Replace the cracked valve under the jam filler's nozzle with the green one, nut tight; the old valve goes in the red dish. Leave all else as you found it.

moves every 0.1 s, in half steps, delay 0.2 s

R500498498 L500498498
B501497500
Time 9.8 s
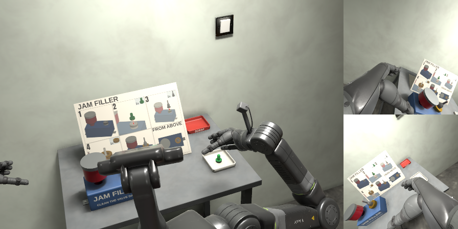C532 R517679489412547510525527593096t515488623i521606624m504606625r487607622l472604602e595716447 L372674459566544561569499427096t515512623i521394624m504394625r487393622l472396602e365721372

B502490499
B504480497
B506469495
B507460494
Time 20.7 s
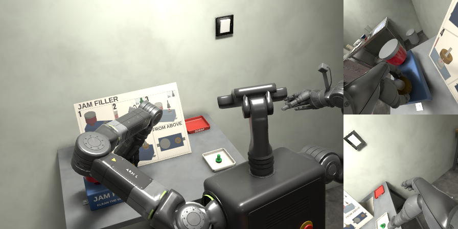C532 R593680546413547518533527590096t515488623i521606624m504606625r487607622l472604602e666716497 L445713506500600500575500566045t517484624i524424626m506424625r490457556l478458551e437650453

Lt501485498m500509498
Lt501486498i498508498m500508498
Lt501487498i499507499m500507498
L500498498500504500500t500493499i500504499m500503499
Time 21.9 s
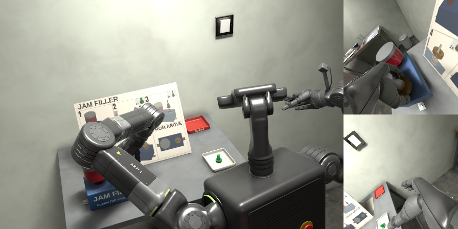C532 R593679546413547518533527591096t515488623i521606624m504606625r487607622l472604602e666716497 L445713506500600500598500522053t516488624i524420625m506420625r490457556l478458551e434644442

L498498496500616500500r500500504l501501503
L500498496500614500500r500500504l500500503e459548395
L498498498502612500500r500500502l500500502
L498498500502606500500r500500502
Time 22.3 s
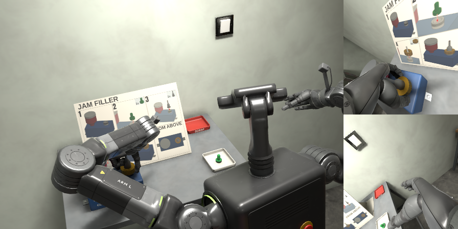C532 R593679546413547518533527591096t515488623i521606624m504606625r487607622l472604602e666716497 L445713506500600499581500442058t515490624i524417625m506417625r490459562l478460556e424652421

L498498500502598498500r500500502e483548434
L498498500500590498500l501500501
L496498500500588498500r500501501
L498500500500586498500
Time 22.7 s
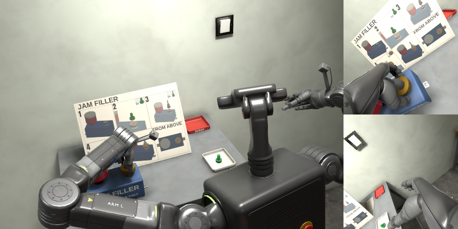C532 R593679546413547518533527591096t515488623i521606624m504606625r487607622l472604602e666716497 L445713506499600500529500404058t515489624i524417625m506417625r490459565l478460558e421660410

L498500500502588498500l500501501e489544513
Re500498500 L498498500500592500500e487556533
L496500498500598500500
L500500500500606500500
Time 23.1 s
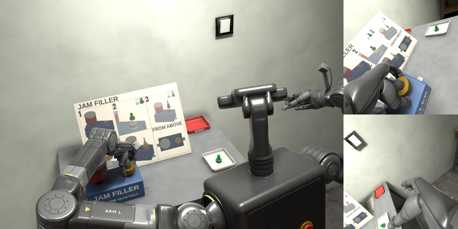C532 R593679546413547518533527591096t515488623i521606624m504606625r487607622l472604602e666716497 L445712506500600500467500406058t515489624i524417625m506417625r490460566l479461559e419667408

L500500500500612500500
L502498500500616500500
L500498500500616500500
L500500500500602500500e525492593
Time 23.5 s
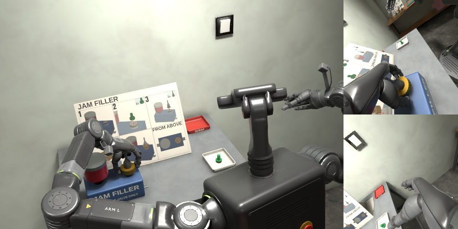C532 R593679546413547518533527591096t515488623i521606624m504606625r487607622l472604602e666716497 L445713506500600500412500453058t515489624i524417625m506417625r490460566l478461560e418674422

L500500498500582502500
L500498498500550502500
L500498498498522502500
hold
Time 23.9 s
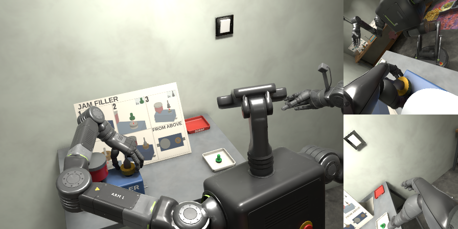C532 R593679546413547518533527591096t515488623i521606624m504606625r487607622l472604602e666716497 L445713506501600501404500528058t515489624i524417625m506417625r490460566l478461560e423674442

hold
hold
L500498498500496500500t500495500i500504500m500505500
L500498498502492500500i500505500
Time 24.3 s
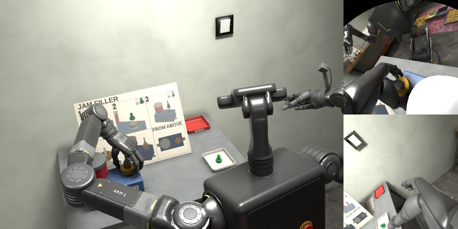C532 R593679546413547518533527591096t515488623i521606624m504606625r487607622l472604602e666716497 L445713506500600500405500532058t515489624i524417625m506417625r490460566l478461560e424674443

L498498496502488500500t500495500i500505500m500505500
L498498496500482500500t500496500i500505500m500505500e495490485
L500496498500466500500t500496500m500501500
L500496498500444500500t501489498i499505499m500506498r500500499l501500499
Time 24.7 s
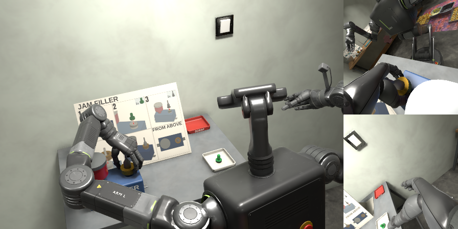C532 R593679546413547518533527591096t515488623i521606624m504606625r487607622l472604602e666716497 L445713506500600500403500524048t515485625i524423626m506422626r490460566l478461560e423674440

L498498498500422500500t502476495i498511498m500511497r500500497l501500497
L498498498502406500500t503470493i498514497m500514496
L498496496502396500500t503474494m500513497r500500497l501500497e484498404
L500496496502396500500t503476495r500500497l501499497
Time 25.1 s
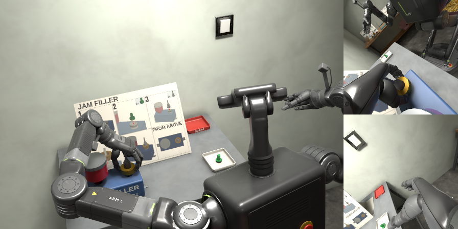C532 R593679546413547518533527591096t515488623i521606624m504606625r487607622l472604602e666716497 L445713506499600499402499482045t515483624i524423625m506423625r490460564l479461558e420674432

L500498498502398498500t503479496i498512498m500512497e496490419
L498498498502400498500t502483497i498510499m500510498r500500497l500500498
L498498498502404500500t502486498i499508499m500508498l500500498
L500498498500408500500t502488498i499508499m500507498r500499497l500500498
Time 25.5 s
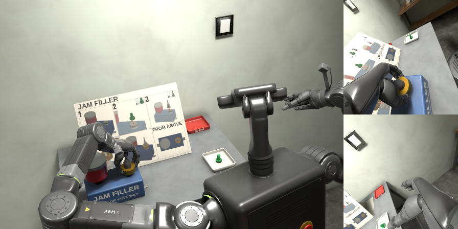C532 R593679546413547518533527591096t515488623i521606624m504606625r487607622l472604602e666716497 L445713506500600500447500415045t515483624i524423625m506423625r490460560l479460554e418672411

L500498498500408500500t502490498i499507499l500499498e505476488
L498498498500408500500r500499498
L500498498500406500500t502489499i499508499r500499499l500499499
L500498498500402500500t501485498i498510499m500509498l500499499
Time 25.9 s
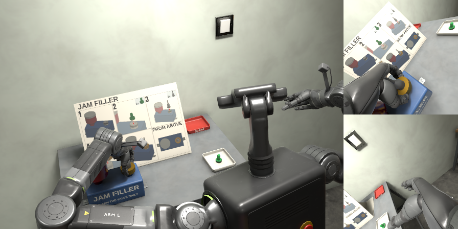C532 R593679546413547518533527591096t515488623i521606624m504606625r487607622l472604602e666716497 L445713506500600500502500400045t515483624i524423626m506423625r490459558l479460552e419670408

L500498498500396502500t501484497r500499499e513456572
L500498498498394502500i498510498r500499499
L498498498498394502500t501485497r499499499l500499500e526452595
L498498498498394502500t501486498r499499499
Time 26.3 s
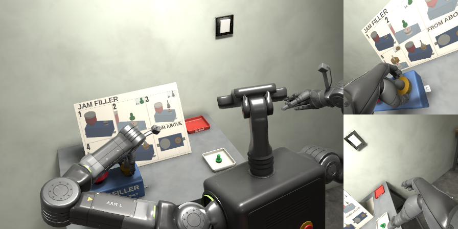C532 R593679546413547518533527591096t515488623i521606624m504606625r487607622l472604602e666716497 L445712506501600501566500425045t515483624i524423626m506423625r490458556l478459551e420663416

L498498496498396502500e540462597
L500498496498396500500e553444586
L500498496498394500500e558442576
L500498496500396500500e559452568
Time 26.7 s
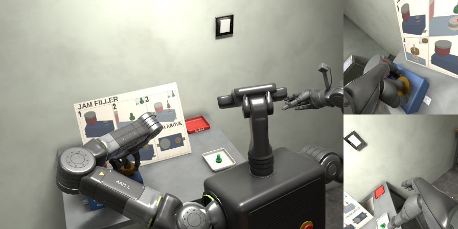C532 R593679546413547518533527591096t515488623i521606624m504606625r487607622l472604602e666716497 L445712506500600500600500500045t516484624i524424625m506424625r490457556l478458551e429651440

L500498496500400500500e556460558
L500498498500416500500e544476545
L500498498500438500500
L500498498500468500500
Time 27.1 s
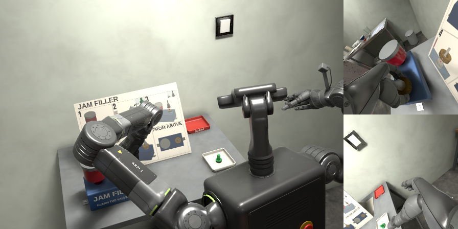C532 R593679546413547518533527591096t515488623i521606624m504606625r487607622l472604602e666716497 L445712506500600500580500560045t516484624i524424625m506424625r489457556l478458551e438644449

hold
Li499508499m500507498
hold
Lt500487498i499507499m500506499
L500498496500504500500t500495500i500503500m500503500
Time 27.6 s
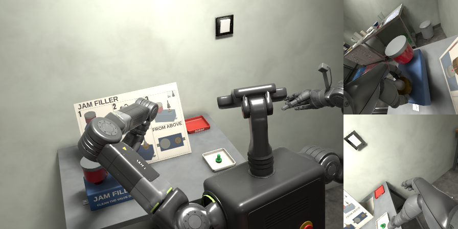C532 R593679546413547518533527591096t515488623i521606624m504606625r487607622l472604602e666716497 L445712506500600500566500575045t516484624i524424625m506424625r489457556l478458551e441644454

L498498496500512500500t500501500i499500500m501500500
L498498496500532500500t500501500i500499500m500499500
L498498498500556500500t499502500i500498500m500498500
L498498498500582500500t499502500i500498500m500498500e482486456
L498498498500604500500t499504500i500496500m500495500r500500501
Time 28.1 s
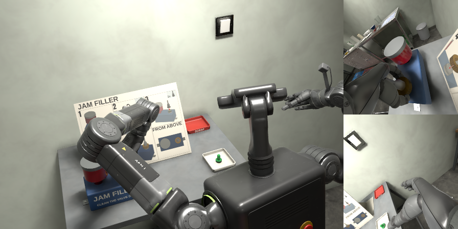C532 R593679546413547518533527591096t515488623i521606624m504606625r487607622l472604602e666716497 L445712506500600500574500567048t516486624i524422625m506423626r489457556l478458551e441644452

L500498496500612500500i500496500r500501502l500500503
L500498496500614500500t500502500r500502506l501502505e455512411
L498498498502614500500r500501504l501503506
L498498498502616500500l500501503e453540393
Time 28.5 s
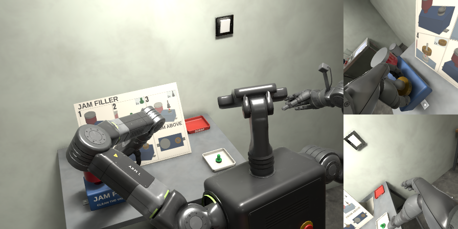C532 R593679546413547518533527591096t515488623i521606624m504606625r487607622l472604602e666716497 L445712506500600500600500495057t515489625i524418625m506418626r490458557l478458553e432643436

L498498498500612500500r501502503l500500502
L498498498500612500500r501502503l500500502
L498498498502602500500r500501503e474556421
L498498498502594498500r500499503l501501502
